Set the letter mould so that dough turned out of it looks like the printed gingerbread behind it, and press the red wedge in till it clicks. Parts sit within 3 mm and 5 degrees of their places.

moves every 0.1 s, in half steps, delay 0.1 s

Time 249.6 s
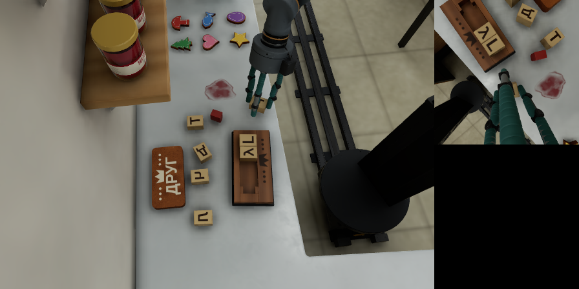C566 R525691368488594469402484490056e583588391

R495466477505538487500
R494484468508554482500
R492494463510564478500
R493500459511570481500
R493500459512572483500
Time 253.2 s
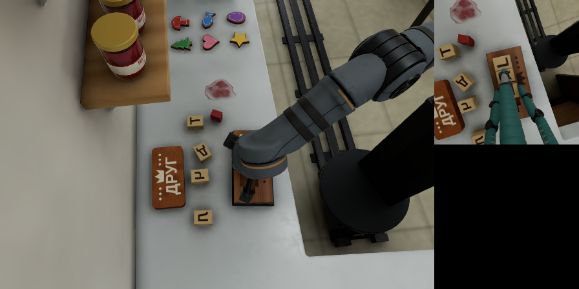C566 R517693327500594535587482547056e564602329

R500510500
R500510500
R499510502
R499510504
R499508502
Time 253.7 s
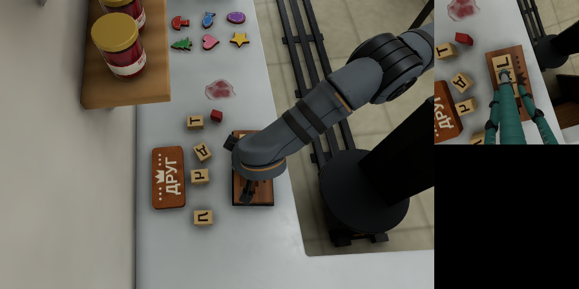C566 R517696327500594535587482547056e564604329

R501504503
R500502500
R500502500
hold
R500502500500500500510
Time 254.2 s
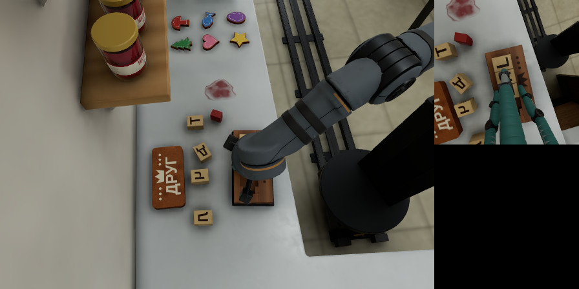C566 R517696327500594535587482547056e564604329

R500502500500500500509
R500500500
hold
hold
hold
hold
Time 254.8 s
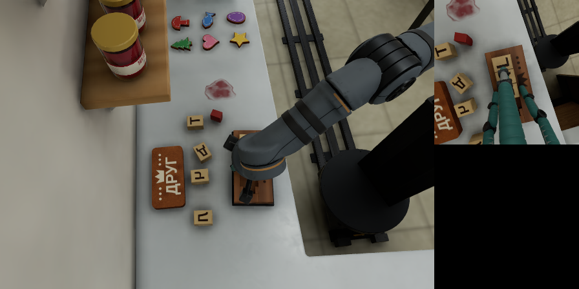C566 R517696327500594535587482547065e564604329

hold
R500486500
R500472500498498499500
R496462501497492497500
R490460503497482497504
R479474505494466494500
